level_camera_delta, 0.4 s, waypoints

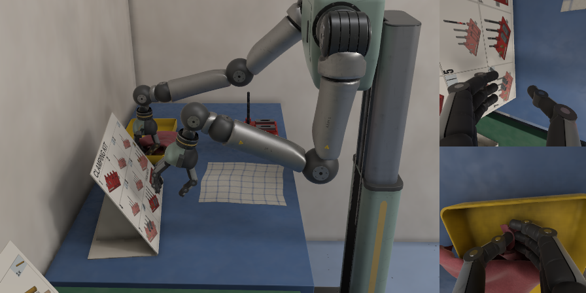R -295 838 1698, -3 100 0, -100 -4 4, 0, tips 0 -8 142, 23 4 144, 0 9 145, -23 9 145. L -151 713 1220, -33 94 3, 94 33 -6, 50, tips 0 35 145, 23 -33 147, 0 -33 147, -23 -33 147. Base. Camera 1699, -1 43 90, 100 2 0

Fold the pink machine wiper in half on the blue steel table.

R505500500499500498500t500505498i500498500m500493499r500497500 L500500500500500500501t500500500i500500500m500500500r500500500 B500500500
